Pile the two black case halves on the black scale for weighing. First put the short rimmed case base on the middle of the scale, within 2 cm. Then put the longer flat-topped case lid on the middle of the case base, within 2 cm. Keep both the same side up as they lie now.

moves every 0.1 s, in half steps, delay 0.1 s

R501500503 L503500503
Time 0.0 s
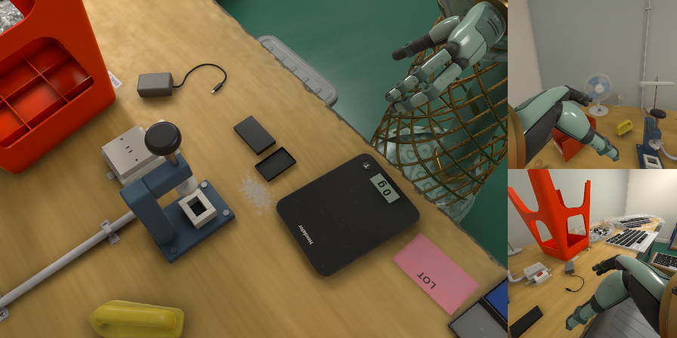C561 R505642429460566436417503556081t513490603i518589604m503590605e550576482 L533599333422563499524532592081t513510603i518411604m503411605e598615321

Lm500501500
Li498500500m500516499
R504500502 Li496500500m500537488
Li496500500m501548468
Li497500500m502538462
Lm502518471
hold
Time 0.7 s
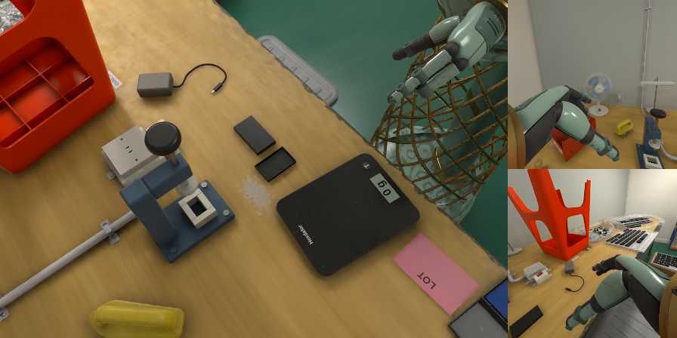C561 R505642429460566436417503556081t513490603i518589604m503590605e550576482 L533599333422563499524532592063t513510603i514411604m504459579e598615321

Lm500502494
Lt500499500m500500496
L496498498501502498500t500497501i500503501m500500497
L485498495502506496500t500491502i500509502m500500497
R501500503 L472520499501510494500t500499500i500501500m500500499
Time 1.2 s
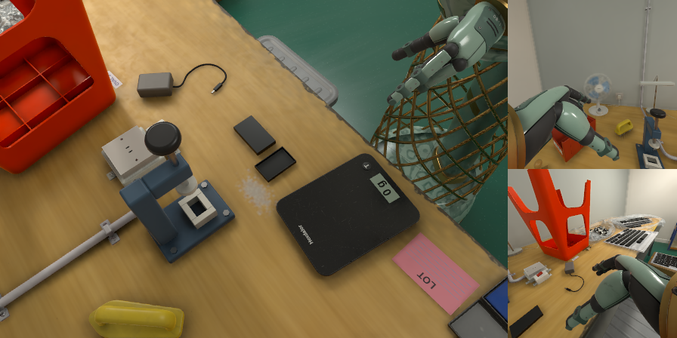C561 R505642429460566436417503556081t513490603i518589604m503590605e550576482 L532598332423563499525531592059t513509603i513412604m505463563e598615321

L460550507501514492500
L455572513502516490500i500496499
L455582518502516490500
L460586522502516490500
L463588525503516488500
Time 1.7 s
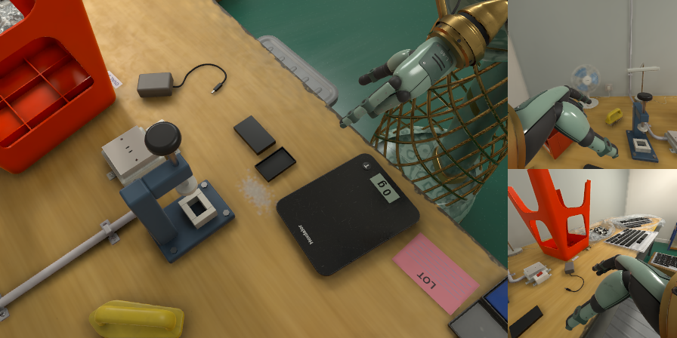C561 R505642429460566436417503556081t513490603i518589604m503590605e550576482 L521613334429570510539527588057t513508604i513413604m505463562e599619321

L464588524505516489500
L466588524504516491500
L466588524502516490500
L466588524503518488500
L467590525503518488500
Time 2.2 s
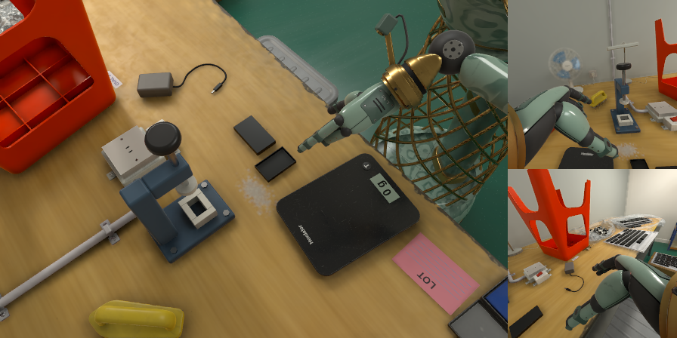C561 R505642429460566436417503556081t513490603i518589604m503590605e550576482 L511638341439576522554520582057t513508604i513413604m505463562e597620321

L469590526503516488500
L469588526502516490500
L469588526502516490500
L469588526503516488500
L472588525503516488500
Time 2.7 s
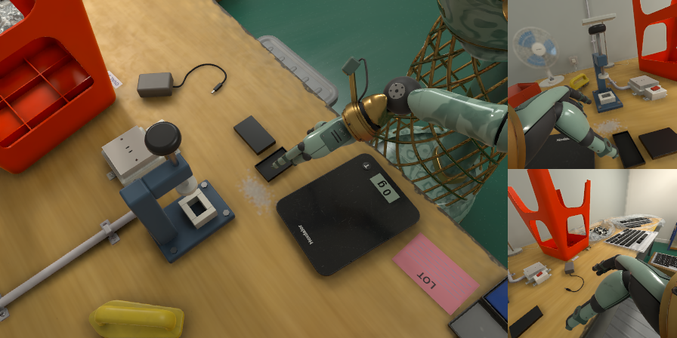C561 R505642429460566436417503556081t513490603i518589604m503590605e550576482 L502663348452581533568511572057t513508604i513413604m505463562e585615322

L477578523502516490500
L481564520502516490500
L487544514504514491500
L494524508503510493500
L498510506500506496500
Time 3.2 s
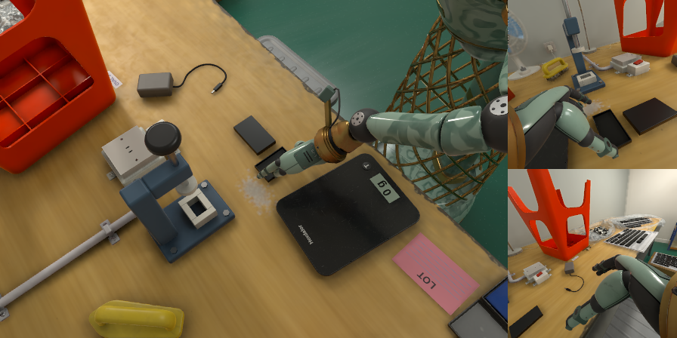C561 R505642429460566436417503556081t513490603i518589604m503590605e550576482 L496683353466584542579502561057t513508604i513413604m505463562e570617327

hold
hold
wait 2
L504500502
L506500502
hold
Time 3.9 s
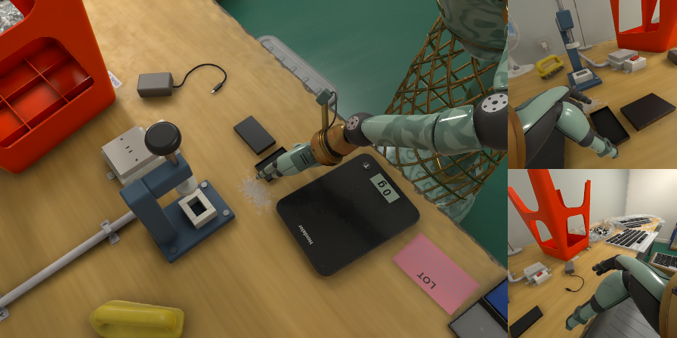C561 R505642429460566436417503556081t513490603i518589604m503590605e550576482 L496685354469585542581500559057t513508604i513413604m505463562e569617327

L503498503
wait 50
L502500501
L501504503
L498506506
L498508506
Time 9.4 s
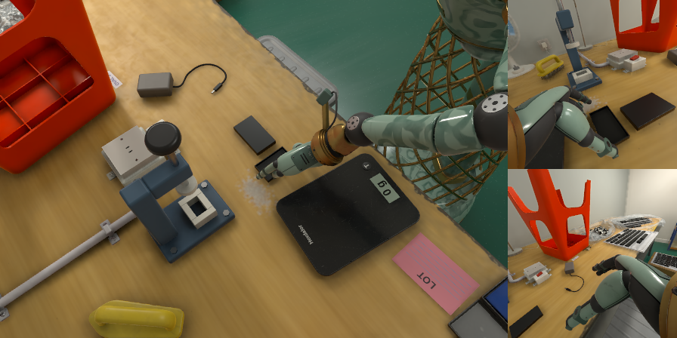C561 R505642429460566436417503556081t513490603i518589604m503590605e550576482 L496685354469585542581500559057t513508604i513413604m505463562e569617327

L498508506
L498508506
L499508506e497514503
L499508506e494514504
L499508506
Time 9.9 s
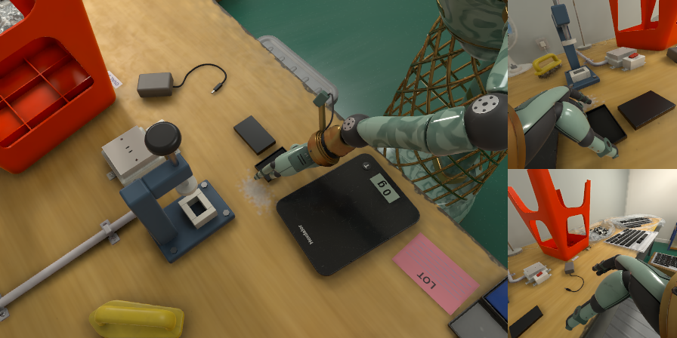C561 R505643429460566436417503556081t513490603i518589604m503590605e550576482 L495688355469585542581500559057t513508604i513413604m505463562e567619328

L499508508
L498508506
L498508506
L499508506
L500508504
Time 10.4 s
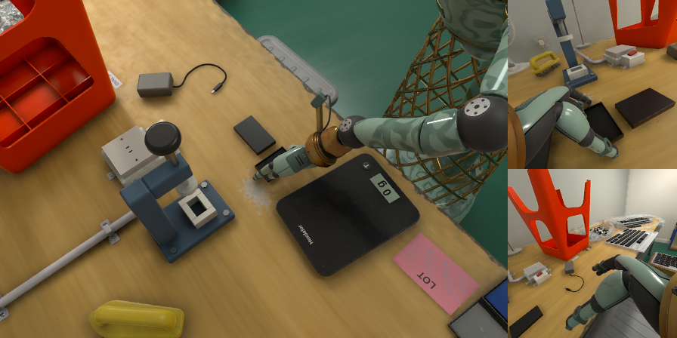C561 R505642429460566436417503556081t513490603i518589604m503590605e550576482 L494690357469585542581500559057t513508604i513413604m505463562e565621329

L501508503
L503498503
Li499500500
hold
Lt499499501
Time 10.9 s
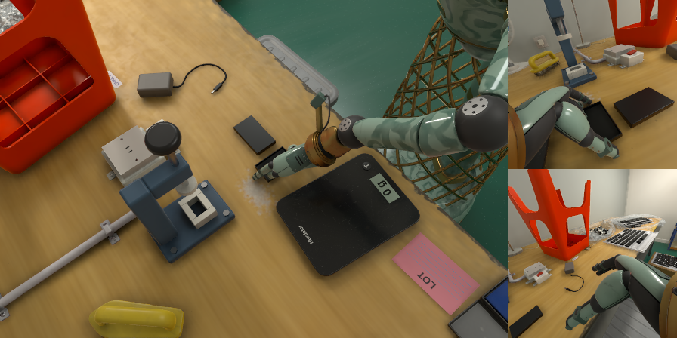C561 R505643429460566436417503556081t513490603i518589604m503590605e550576482 L493691357469585543581500559058t513509603i513413604m505463562e565621330

Lt500498501
hold
Lt499500500
Lt500493501i500507501
L501500503t500494501
Lt500494500i500507500
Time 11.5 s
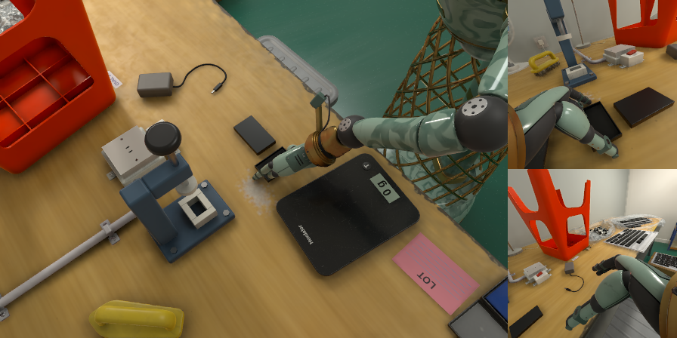C561 R505642429460566436417503556081t513490603i518589604m503590605e550576482 L493691357469585542581500559056t513508604i513414605m505463562e565621330

Lt499495500i500505500
Lt499495500i500505500
Lt499494500
Lt499495501i500505501
Lt499491501i500509501m500500498
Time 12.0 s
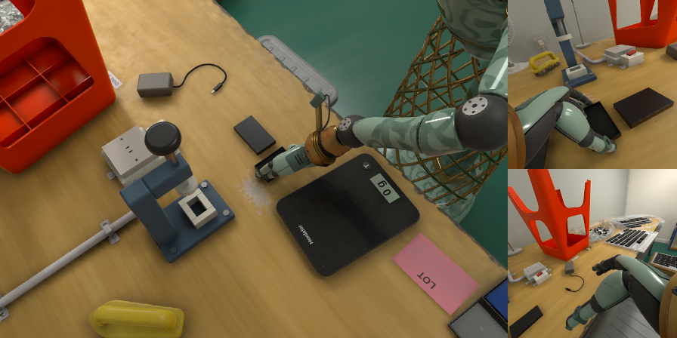C561 R505642429460566436417503556081t513490603i518589604m503590605e550576482 L493690357469585542580500559048t514503604i513420605m505463562e565621330

L502498501i500510501m500500497
L502490501t499491501
L508478497m500500497
L522460485m500500497
L538450473
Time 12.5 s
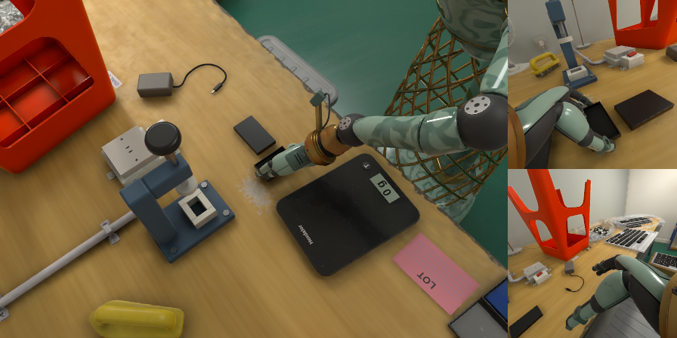C561 R505643429460566436417503556081t513490603i518589604m503590605e550576482 L494688356469585542581500559047t513502604i513422605m505463559e566620329

L554454460
L563466449m500500497
L568480444
L569492445
L568502449e598554499
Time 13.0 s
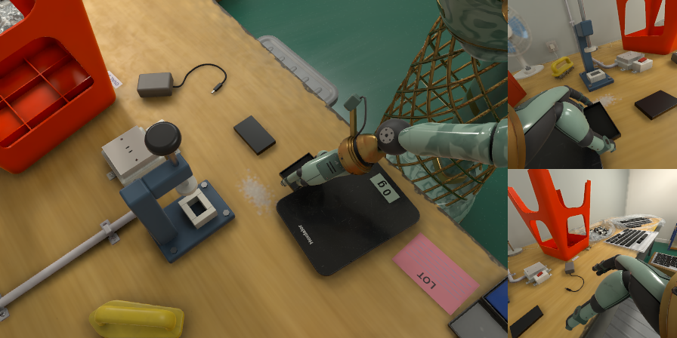C561 R505642429460566436417503556081t513490603i518589604m503590605e550576482 L508678344468585542580500559047t513502604i513422605m505463555e587617321

L564510452e587546509
L558518455
L546522463
L532526477
L518524488
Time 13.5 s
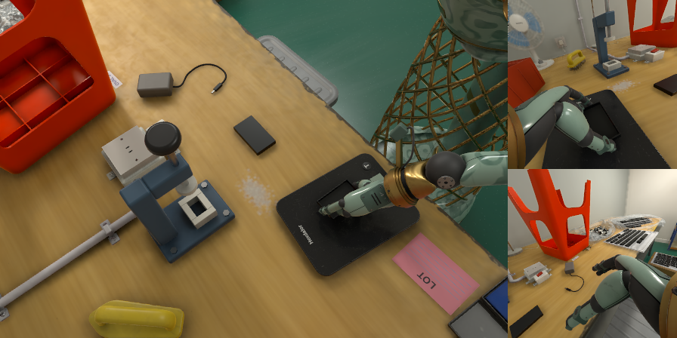C561 R505642429460566436417503556081t513490603i518589604m503590605e550576482 L524681331468585543580500559047t513502604i513422605m505463554e609627323

L509518495
L504510500t501491501m500499499
hold
hold
Lt501495501i500506501
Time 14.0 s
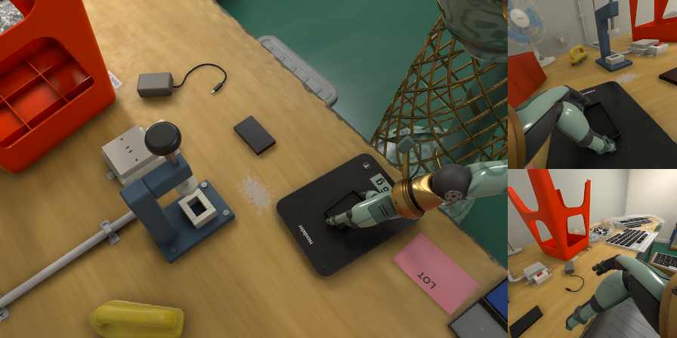C561 R505642429460566436417503556081t513490603i518589604m503590605e550576482 L526686329469585542581500559047t513502604i513422605m505463554e610627323

Lt500499500i500501500
Lt500501500i500499500m500501501
Lt499503500i500497500
Lt499504500i500496500
Lt500506499i500493499m500500501
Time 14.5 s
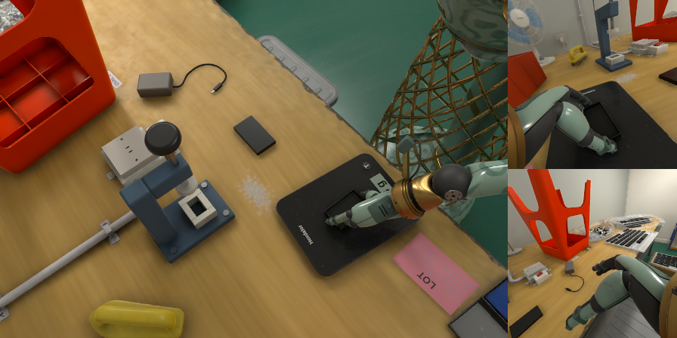C561 R505642429460566436417503556081t513490603i518589604m503590605e550576482 L526686329469585542581500559049t513503604i513420605m505463554e610627323

Lt500503499m500500504
Li500497500m500500505
Lm500500505
Lm500500505
hold
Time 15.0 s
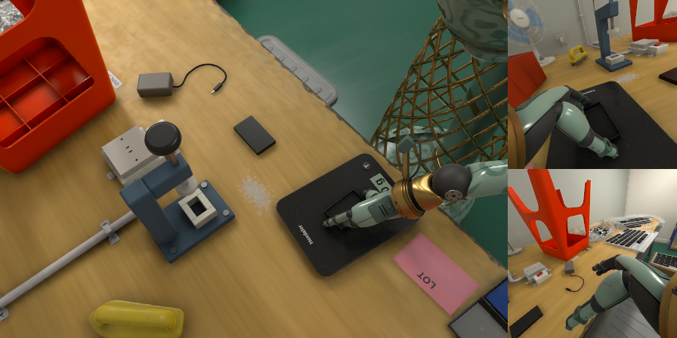C561 R505642429460566436417503556081t513490603i518589604m503590605e550576482 L526686329469585542581500559057t513508604i513413604m505463559e610627323

hold
hold
hold
L501496503
L501488503
L497474507
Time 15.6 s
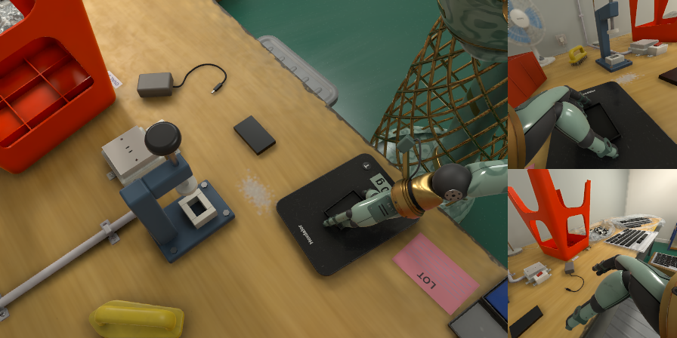C561 R505642429460566436417503556081t513490603i518589604m503590605e550576482 L526685329469585542581500559057t513508603i513413605m505463562e610627323

L485458520
L470452535
L454456550
L443466562502500501500
L438476567
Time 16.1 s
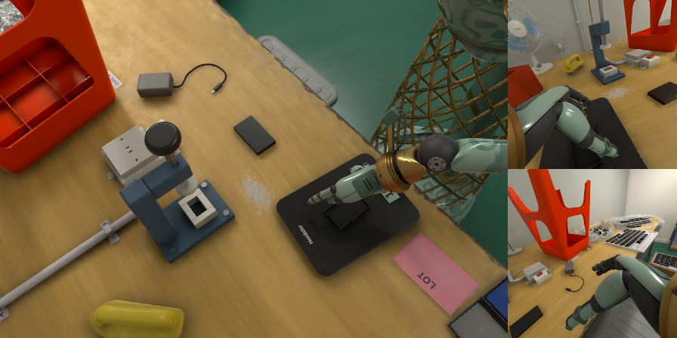C561 R505642429460566436417503556081t513490603i518589604m503590605e550576482 L518675338469585542580500559057t513508603i513413605m505463562e605626322

L438486567
L438494567
L438500567
L439508570501500503500
L440516568
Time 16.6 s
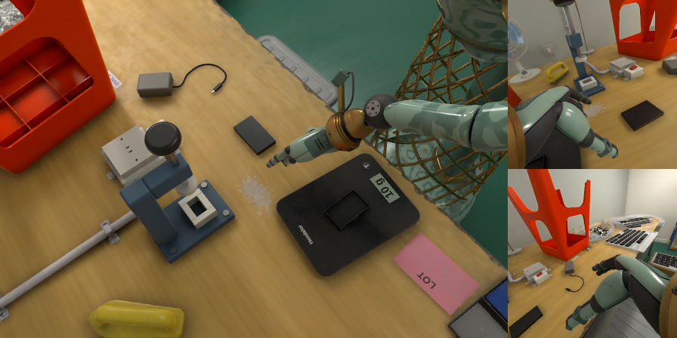C561 R505642429460566436417503556081t513490603i518589604m503590605e550576482 L500673356469585543581500559057t513508603i513413605m505463562e578613324

L443524567
L450532559
L463536545
L477534529
L488524517
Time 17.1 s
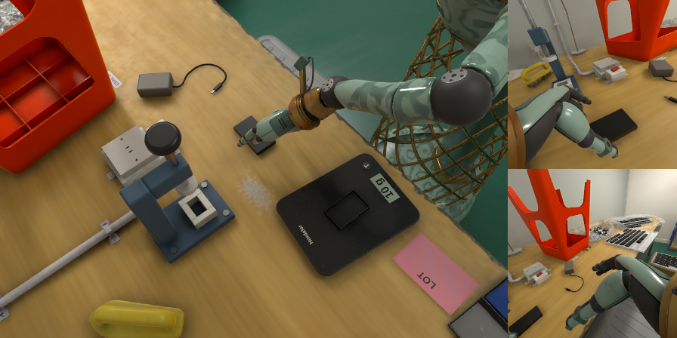C561 R505643429460566436417503556081t513490603i518589604m503590605e550576482 L486681371469585543581500559057t513508603i513413605m505463562e557615336

L497514507
hold
hold
hold
hold
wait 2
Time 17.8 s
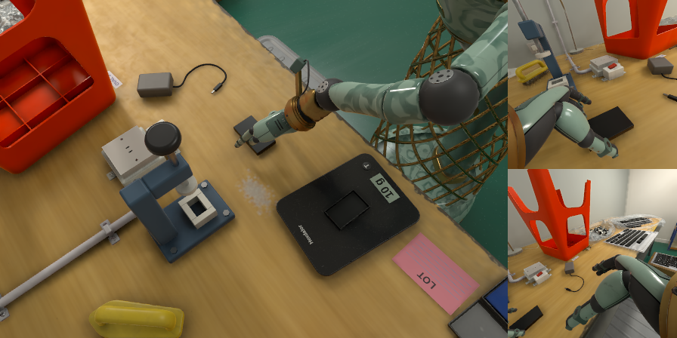C561 R505642429460566436417503556081t513490603i518589604m503590605e550576482 L485684372468585543580500559057t513508603i513413605m505463562e554617338

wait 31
L501508507t500492501i500507501
L497516512
L494522515
L494522515i500501500
L496516509t500493501i500505501m500500499
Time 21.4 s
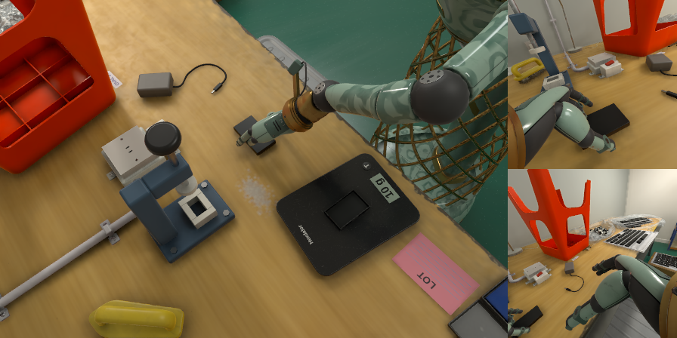C561 R505642429460566436417503556081t513490603i518589604m503590605e550576482 L484688374468585543581500559046t513501604i513420606m505463562e552620340

L499510506t500498500i500501500m500500501
Lt500494500i500504500m500500499
Lt500494500i500505500m500500497
Lt500503500i500499500m500500501
Lm500500501
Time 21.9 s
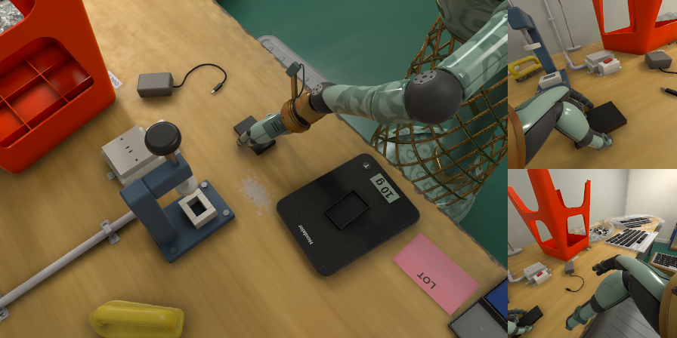C561 R505642429460566436417503556081t513490603i518589604m503590605e550576482 L483690375468584543580500559037t513494605i513426606m505463560e551622342

Lt500498499i500501499
Lt500491499i500508499
Lt500490500i500509500
Lt500499500i500506500
Lt500496500i500504500m500500499
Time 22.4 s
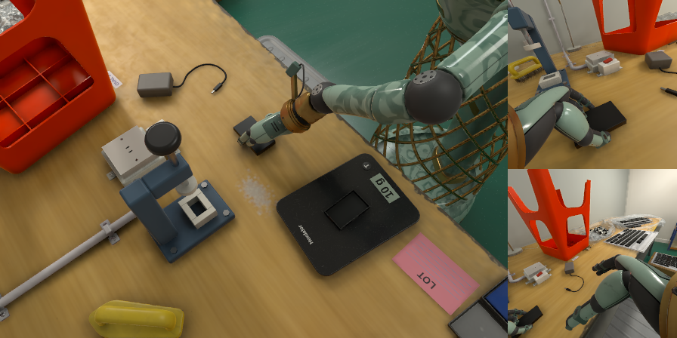C561 R505642429460566436417503556081t513490603i518589604m503590605e550576482 L483690375468584543580500559030t513490604i513430606m505463562e551622342

Lt500492499i500507499m500500497
hold
L502490501t500492499i501507499m500500497e500500500
L504478500i501508500m500500497e505496493
L516460489e514478482
L527446477m500500497
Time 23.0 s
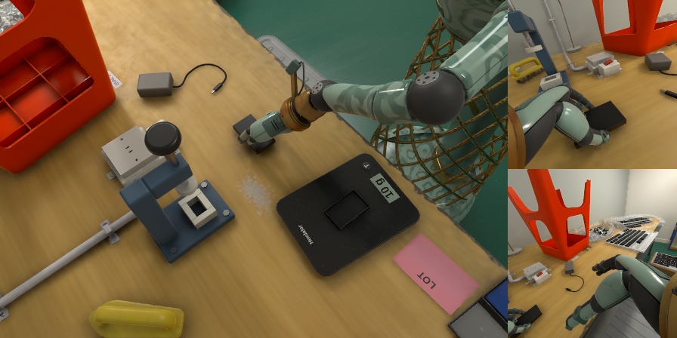C561 R505643429460566436417503556081t513490603i518589604m503590605e550576482 L483688375468585543580500559028t513488604i513432605m505463558e552621340

L541444461
L553450447
L559462438m500500498
L563474436
L565482434
